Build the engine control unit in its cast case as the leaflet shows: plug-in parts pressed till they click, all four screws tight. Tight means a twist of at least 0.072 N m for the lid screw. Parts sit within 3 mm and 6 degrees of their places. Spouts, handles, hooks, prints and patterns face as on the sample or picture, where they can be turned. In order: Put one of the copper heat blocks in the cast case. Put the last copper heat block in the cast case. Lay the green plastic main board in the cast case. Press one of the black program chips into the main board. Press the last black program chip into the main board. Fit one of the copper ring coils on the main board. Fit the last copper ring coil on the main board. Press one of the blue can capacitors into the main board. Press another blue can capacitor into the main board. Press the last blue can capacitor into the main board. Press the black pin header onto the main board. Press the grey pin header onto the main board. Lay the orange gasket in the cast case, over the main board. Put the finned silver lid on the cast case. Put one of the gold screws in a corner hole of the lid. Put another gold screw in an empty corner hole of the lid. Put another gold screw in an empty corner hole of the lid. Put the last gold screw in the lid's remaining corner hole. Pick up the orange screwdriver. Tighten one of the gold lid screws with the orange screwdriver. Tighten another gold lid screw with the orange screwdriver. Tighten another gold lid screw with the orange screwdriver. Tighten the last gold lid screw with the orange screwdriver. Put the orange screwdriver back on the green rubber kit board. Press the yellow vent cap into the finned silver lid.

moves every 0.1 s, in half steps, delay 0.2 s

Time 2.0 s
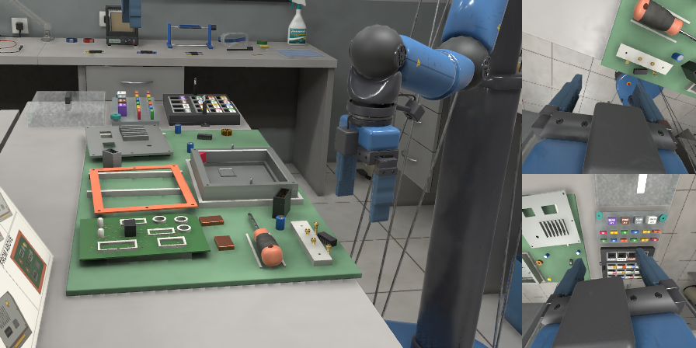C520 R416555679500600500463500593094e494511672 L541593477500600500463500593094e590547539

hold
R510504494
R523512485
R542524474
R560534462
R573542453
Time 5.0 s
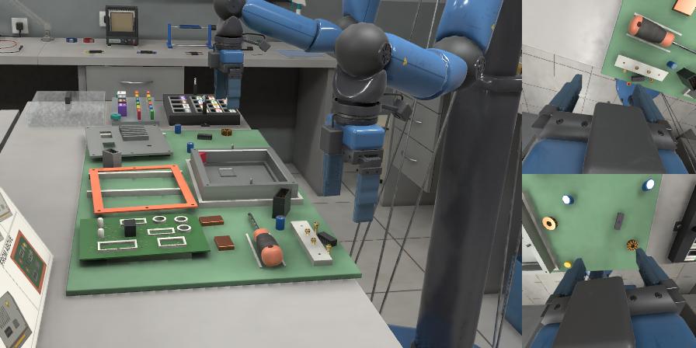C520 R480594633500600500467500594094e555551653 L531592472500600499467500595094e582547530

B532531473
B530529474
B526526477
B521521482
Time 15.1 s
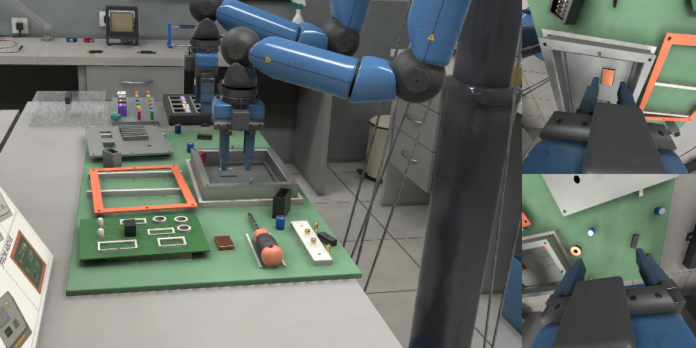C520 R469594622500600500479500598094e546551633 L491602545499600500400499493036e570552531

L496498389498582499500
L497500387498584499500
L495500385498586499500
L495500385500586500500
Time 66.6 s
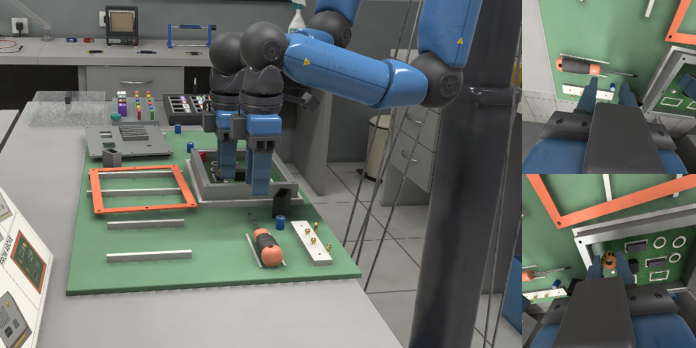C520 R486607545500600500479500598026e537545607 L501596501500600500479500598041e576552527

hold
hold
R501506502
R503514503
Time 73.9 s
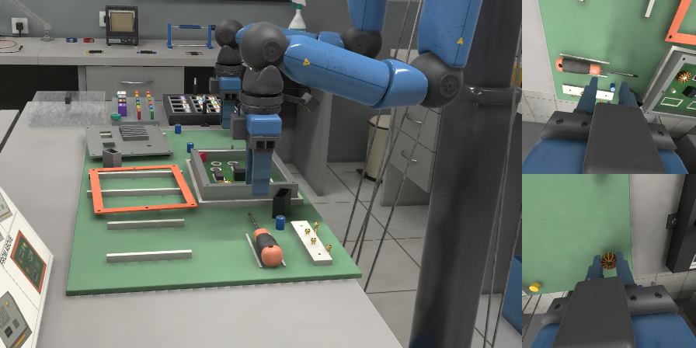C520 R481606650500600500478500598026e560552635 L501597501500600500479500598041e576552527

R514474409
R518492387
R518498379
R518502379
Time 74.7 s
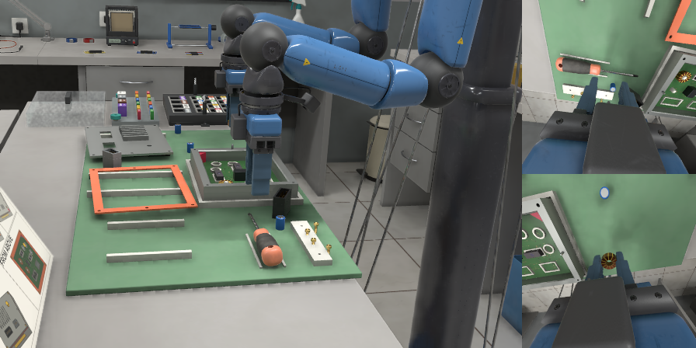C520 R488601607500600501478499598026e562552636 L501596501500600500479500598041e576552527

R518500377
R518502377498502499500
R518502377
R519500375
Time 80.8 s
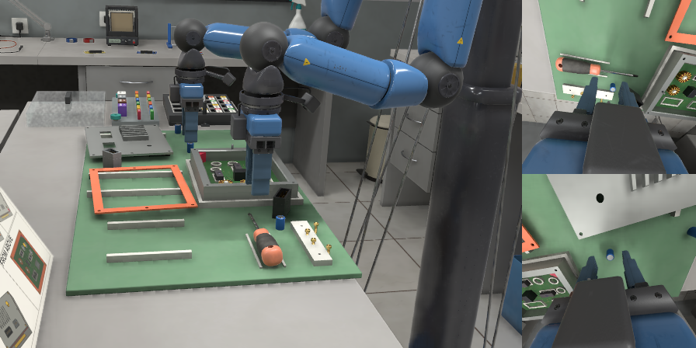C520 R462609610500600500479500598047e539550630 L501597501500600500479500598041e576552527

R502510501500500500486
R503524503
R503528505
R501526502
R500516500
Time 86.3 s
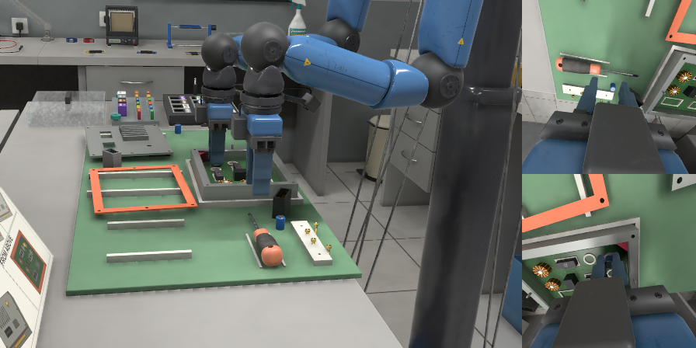C520 R479612578500600500478500598014e545551624 L501597501500600500479500598041e576552527

hold
hold
hold
hold
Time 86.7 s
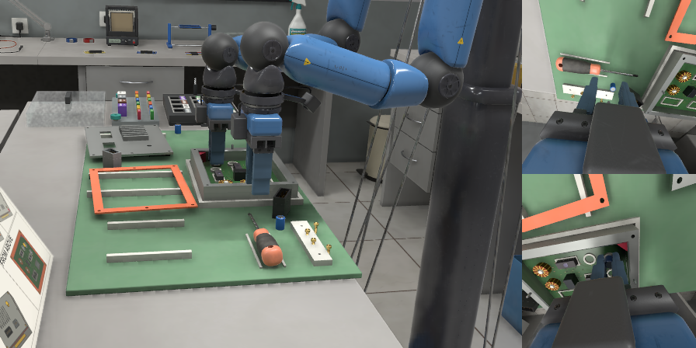C520 R479612578499600500478500598020e545551624 L501596501500600500479500598041e576552527

hold
hold
R501484502 L512508507500500500497
R498468506500500500522 L523516516
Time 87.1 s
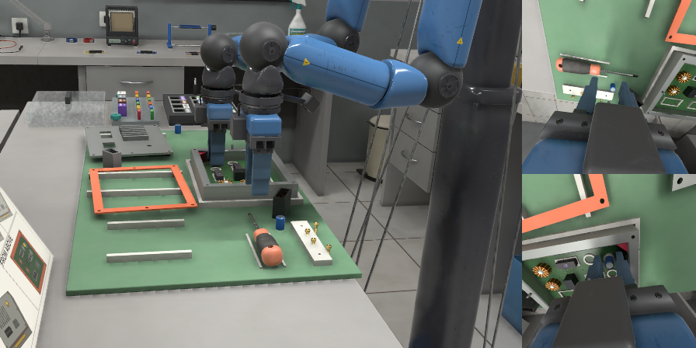C520 R479611578500600500478500598026e545551624 L502597501500600500479500598041e576552527

R490464522 L535524526
R481468547 L544530530
R472480575 L540526527
R463492594 L528518520
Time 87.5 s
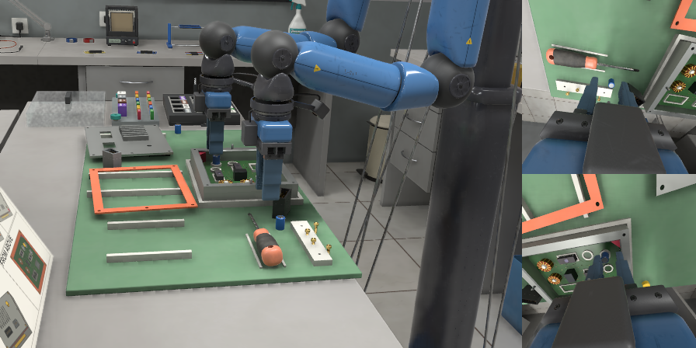C520 R477605583500600500478500598026e545551626 L509602506500600500479500598038e584552530

R458500603 L514510510
R456502604 L503504503
R456500602
R456500602
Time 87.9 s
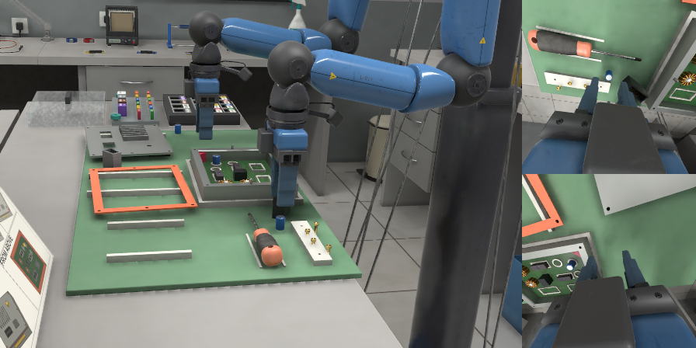C520 R467604607500600499478501598048e544551630 L512604509500600500479500598038e589552531

R458500603
R458498605
R456498604
R458500603
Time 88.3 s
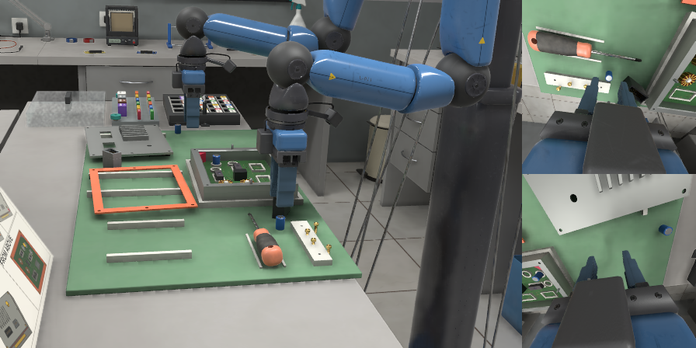C520 R459604627500600499478501598048e539550633 L512604509500600500479500598038e589552531

R462506589
R469514570
R483522541
R493526517
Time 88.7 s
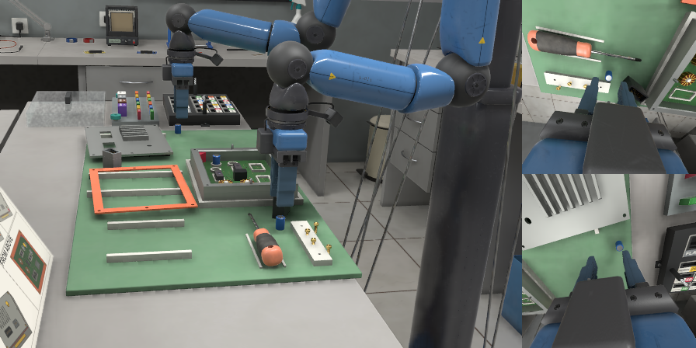C520 R451606648500600499478501598048e531548638 L512604509500600500479500598038e589552531

R499516504
R500504500
hold
hold
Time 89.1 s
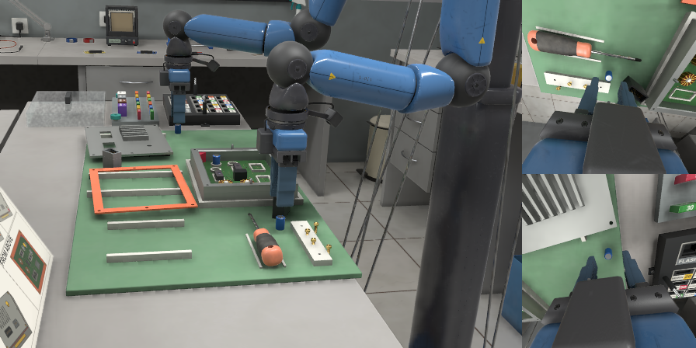C520 R450609649500600500478500598048e529547639 L512604509500600500479500598038e589552531

L500512500500500500493
L502526501
L502534501
L502536501
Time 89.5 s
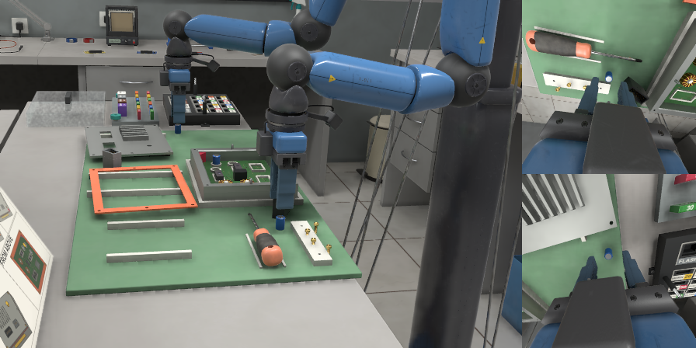C520 R450609649500600500478500598048e530547639 L512607509500600500479500598038e589552531

L500534500
L500530500
L500518500
hold
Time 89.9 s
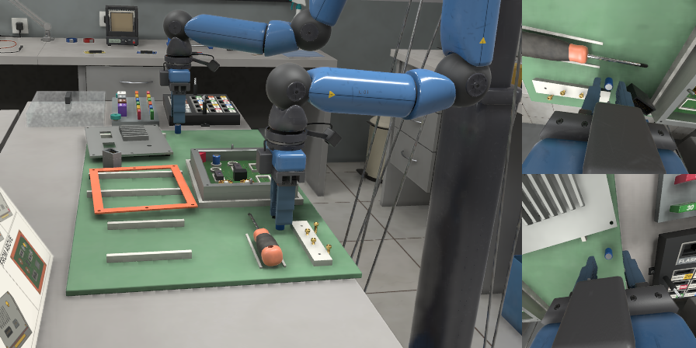C520 R450609649500600500478500598048e530547639 L512615509500600500479500598031e589552531

hold
L500498500500500500469
hold
hold
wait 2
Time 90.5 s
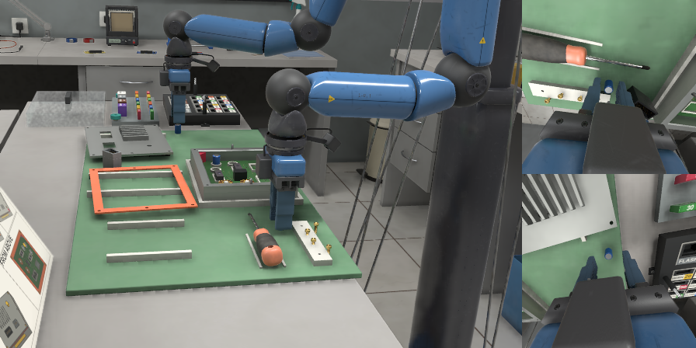C520 R450609649500600500478500598048e530547639 L512615509500600500479500598031e589552531

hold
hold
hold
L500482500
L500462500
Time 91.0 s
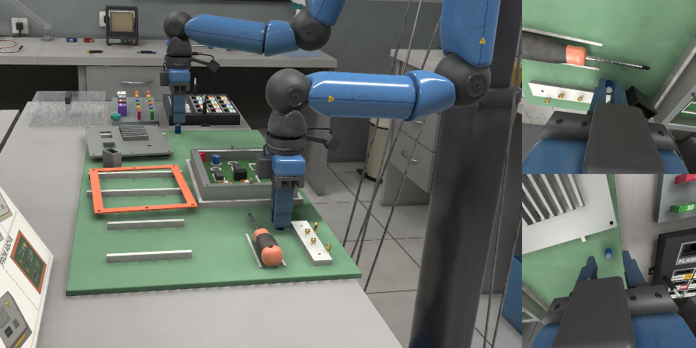C520 R450609649500600500478500598048e530547639 L512615509500600500479500598014e589552531

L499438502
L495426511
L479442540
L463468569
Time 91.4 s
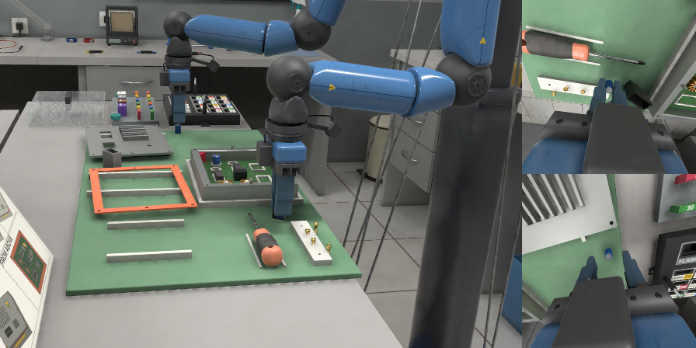C520 R450609649500600500478500598048e530547639 L512605509500600500479500598016e589552531

L452486589500500500500
L447496598
L446500602
L446502603
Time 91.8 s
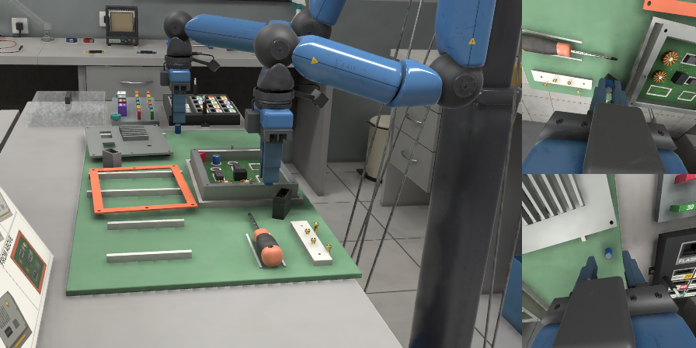C520 R450609649500600500478500598048e530547639 L502599528500600499479501598014e581552529

L446502603
L444500601
L444500601
L447502600
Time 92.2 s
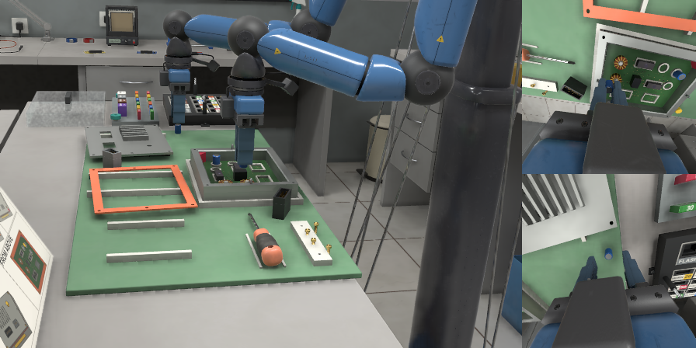C520 R450609649500600500478500598048e530547639 L492599547500600499479501598014e567551533

L458514580
L471528554
L484536529
L494534509
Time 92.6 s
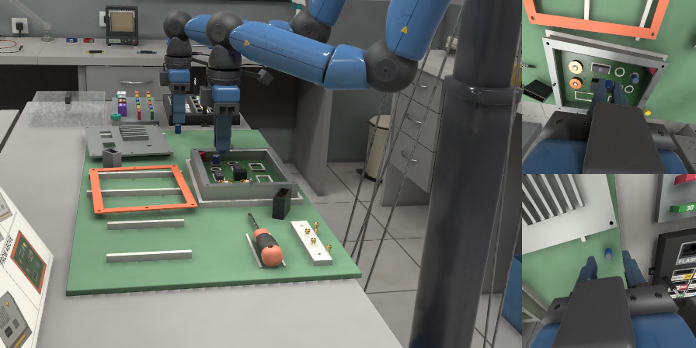C520 R450609649500600500478500598048e530547639 L482601566500600499479501598015e556548539

L500522500
hold
hold
hold
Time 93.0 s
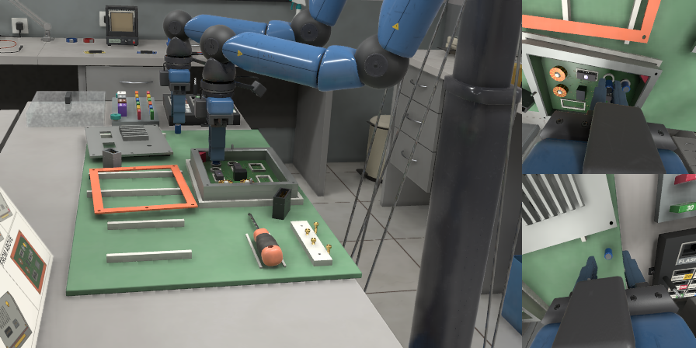C520 R450609649500600500478500598048e530547639 L480607569500600500479500598015e555548540

hold
hold
hold
L499508498
L499518498
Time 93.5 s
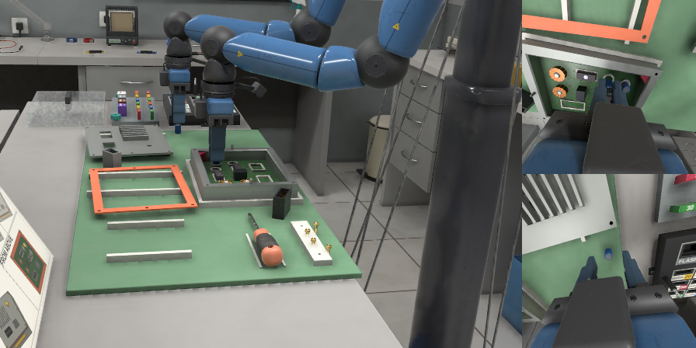C520 R450609649500600500478500598048e530547639 L480607569500600500479500598015e555548540

L498520499
L500516500
L500510500
hold
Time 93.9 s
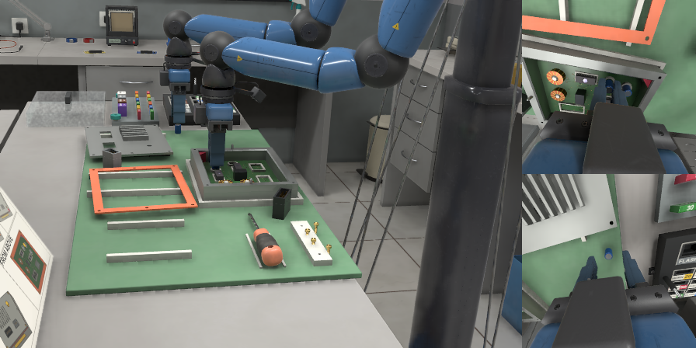C520 R450609649500600500478500598048e530547639 L480610568500600500479500598015e554547540

L500506500
hold
hold
hold
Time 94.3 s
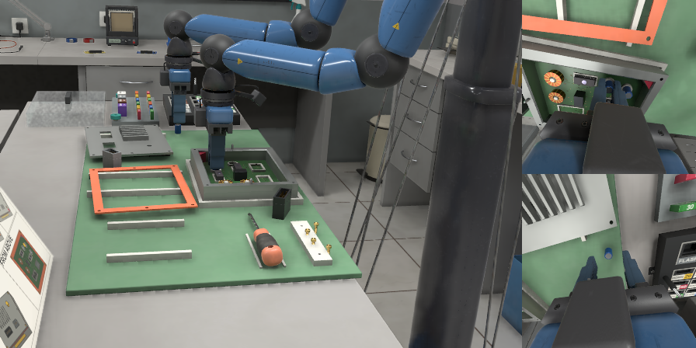C520 R450609649500600500478500598048e530547639 L480611569500600500479500598015e554547540

L500510500
L500516500
L500524500
L500530500
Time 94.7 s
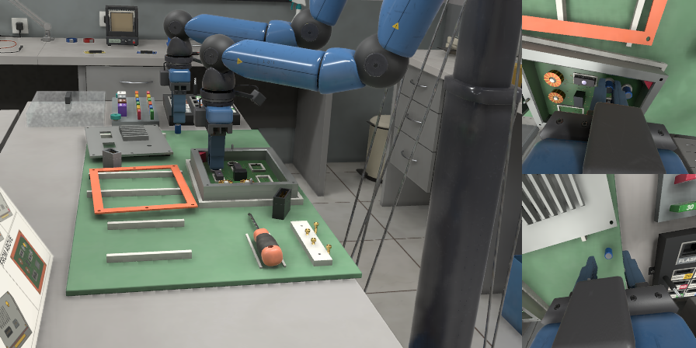C520 R451609649499600500478500598048e530547639 L480611569499600500479500598015e554547540

L501530498
L501530498
hold
hold
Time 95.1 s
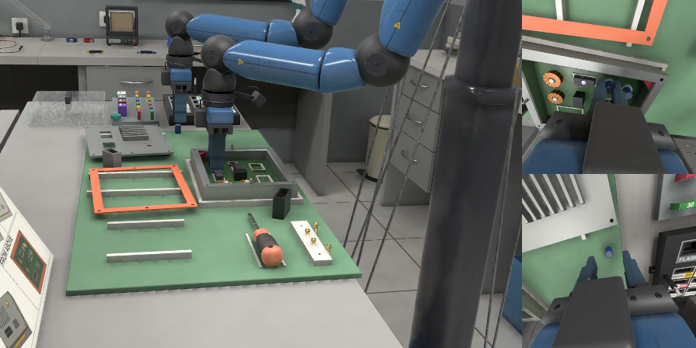C520 R451609649499600500478500598048e530547639 L480612569499600500479500598015e554547540

hold
L500514500
L500502500499500498510
L500500500
L500500500500500500500
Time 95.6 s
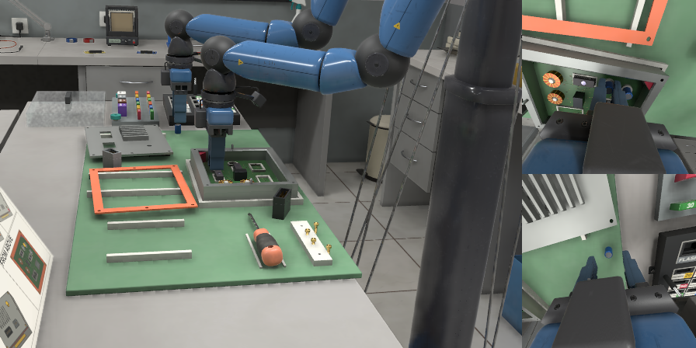C520 R451609649500600500478500598048e530547639 L480612569499600500479500598015e554548540

hold
hold
hold
hold
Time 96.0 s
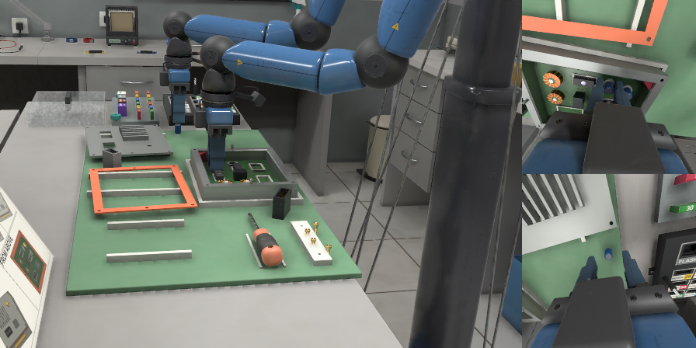C520 R450609649500600500478500598048e530547639 L480612569500600500479500598025e554548540

hold
hold
hold
L502486501
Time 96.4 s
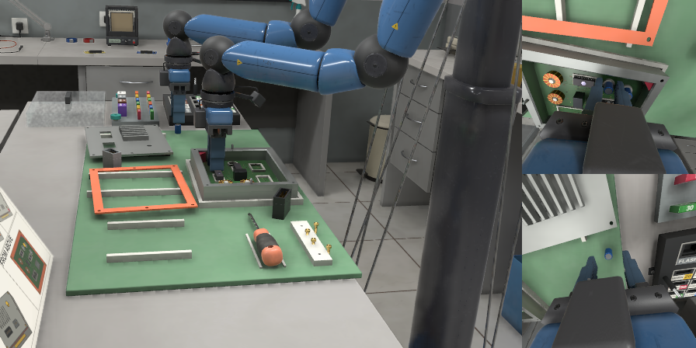C520 R450609649500600500478500598048e530547639 L480612569500600500479500598025e554547540

L500476500
L500472500
L500474500
L500484500
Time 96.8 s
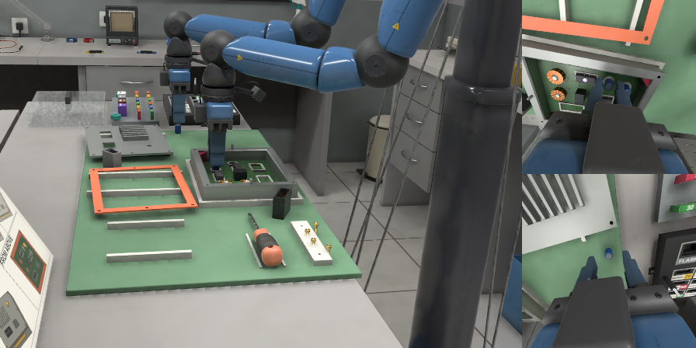C520 R450609649500600500478500598048e530547639 L480607569500600500479500598025e555547540

hold
hold
L500500500500500500476
hold
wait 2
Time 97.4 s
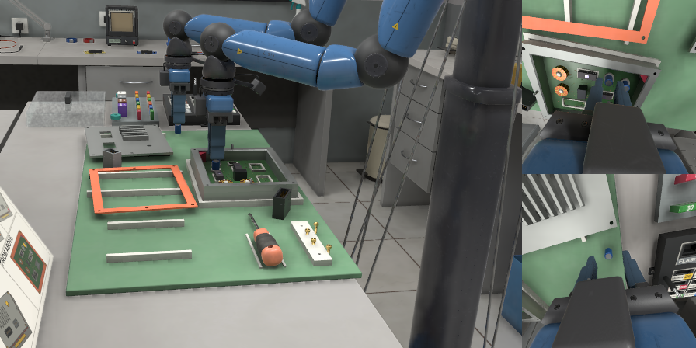C520 R450609649500600500478500598048e530547639 L480605569500600500479500598025e555547540

hold
hold
hold
hold
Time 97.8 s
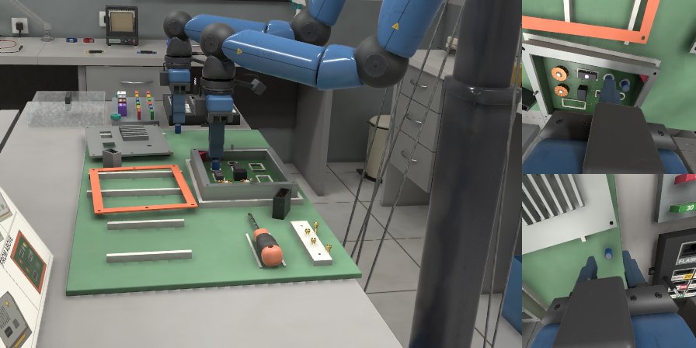C520 R450609649500600500478500598048e530547639 L480605569500600500479500598000e555547540

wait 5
L500504500
L500510500
L500512500
L500510500
hold
hold
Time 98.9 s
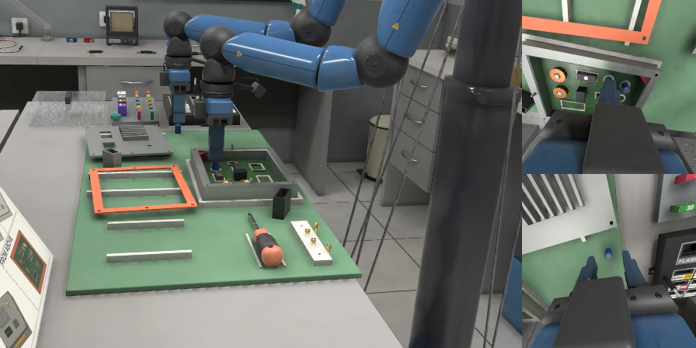C520 R450609649500600500478500598048e530547639 L480608569500600500479500598000e554547540

hold
L502508501
L502518499
L502526499
L501534498
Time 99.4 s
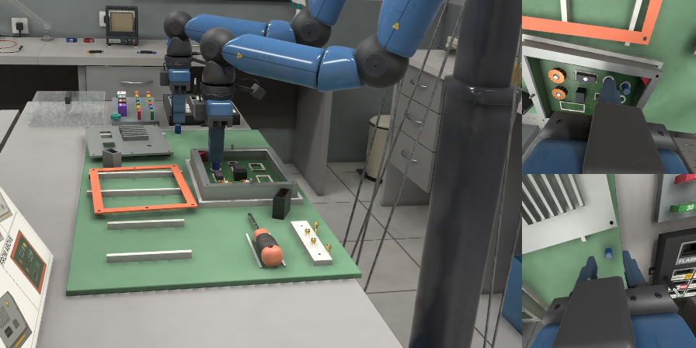C520 R450609649500600500478500598048e530547639 L480608569499600500479500598000e554547540

L502536499
hold
hold
L502524499
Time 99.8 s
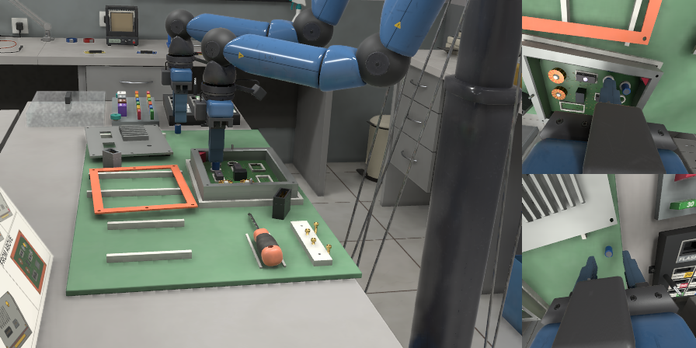C520 R451608649499600500478500598048e530547639 L480608569499600500479500598000e554547540

L502512499
L502500499
L502488501
L502486501
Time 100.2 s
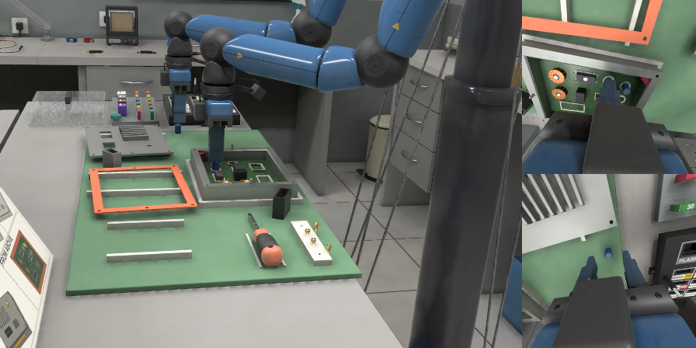C520 R450609649500600500478500598048e530547639 L480608569500600499479500598000e554548540

hold
L502498499
hold
L498498499
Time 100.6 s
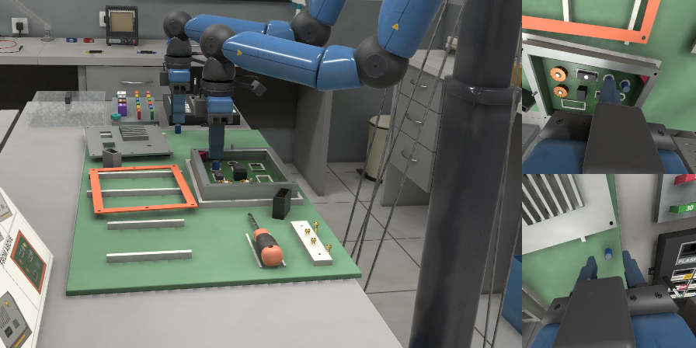C520 R450609649500600500478500598048e530547639 L480606569500600500479500598000e555548540

L501488498500498500500
R500500500500502500500 L506476493500494500540
L522476473500482500540
L538482452500466500540
